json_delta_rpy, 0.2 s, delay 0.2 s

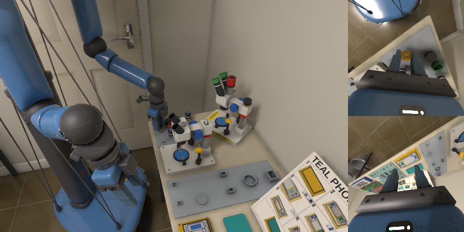R 396 -390 299, 32 0 -95, 0 100 0, 44. L 351 110 47, 0 0 -100, 40 92 0, 29. Base. Camera 543 -684 801, -11 75 -65, 99 14 -1

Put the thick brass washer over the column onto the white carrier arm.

{"left": {"position": {"x": 19.7, "y": -10.2, "z": 41.9}, "grip": 0.00}}
